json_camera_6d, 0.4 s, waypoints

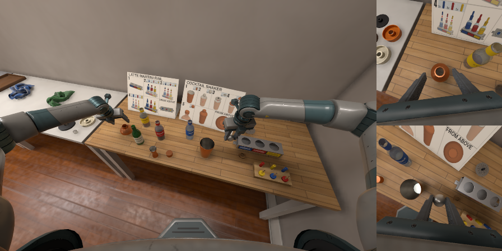R 225 65 712, 0 52 86, 100 -8 5, 38. L -452 -25 886, -7 28 96, 99 -13 11, 84. Base. Head 0 49. Camera 1568, 0 -66 -75
{"right": {"position": [0.225, 0.065, 0.712], "rotation": [-0.089, -0.852, 0.516, 0.996, -0.076, 0.046], "gripper": 0.038}, "left": {"position": [-0.452, -0.025, 0.886], "rotation": [-0.155, -0.952, 0.262, 0.985, -0.130, 0.112], "gripper": 0.084}, "base": [0.000, 0.000, 0.000], "head": [0.000, 0.852]}

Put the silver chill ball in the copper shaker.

{"right": {"position": [0.127, 0.072, 0.727], "rotation": [-0.232, -0.754, 0.614, 0.973, -0.176, 0.151], "gripper": 0.027}, "left": {"position": [-0.452, -0.025, 0.887], "rotation": [-0.156, -0.952, 0.263, 0.985, -0.131, 0.111], "gripper": 0.084}, "base": [0.000, 0.000, 0.001], "head": [0.001, 0.852]}
